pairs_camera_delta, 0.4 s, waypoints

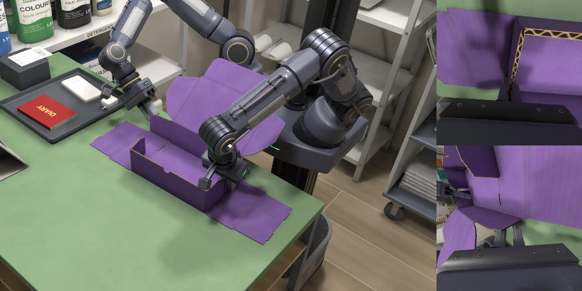R -178 -68 1410, 55 83 12, -60 29 74, 13. L 30 100 1254, 14 55 83, -82 -41 41, 3. Base. Camera 881, 8 -77 -63

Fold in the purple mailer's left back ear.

R: position x=-10 y=+35 z=-47 rotation rx=+9.5 ry=-8.3 rz=+11.2 | L: position x=-2 y=+5 z=+5 rotation rx=+0.7 ry=+0.0 rz=-0.4 grip=-1 | base forward=+0 left=+0 turn_left=+0.0
